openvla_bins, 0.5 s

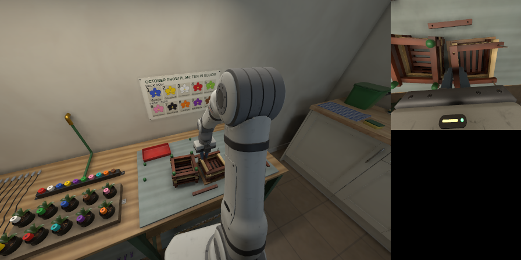R 49 152 744, 0 79 62, 93 -22 28, 15. Camera 726, 0 -79 -62

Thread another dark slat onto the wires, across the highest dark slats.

128 149 144 128 128 128 0
